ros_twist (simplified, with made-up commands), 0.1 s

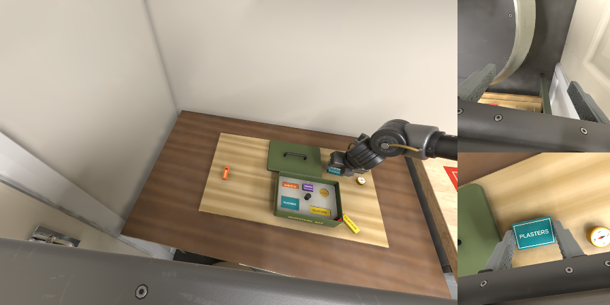R 564 -356 849, 33 -6 -94, -18 -98 0, 57. L 72 274 425, 9 0 -100, 21 98 2, 110. Camera 122 8 1520, 57 7 -82, 12 -99 0

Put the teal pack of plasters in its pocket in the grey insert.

right_twist: {linear: {x: 0.000, y: -0.002, z: 0.085}, angular: {x: 0.00, y: 0.00, z: 0.00}}
right_gripper: {position: 0.055}
left_twist: {linear: {x: 0.000, y: 0.000, z: 0.000}, angular: {x: 0.00, y: 0.00, z: 0.00}}
left_gripper: {position: 0.110}
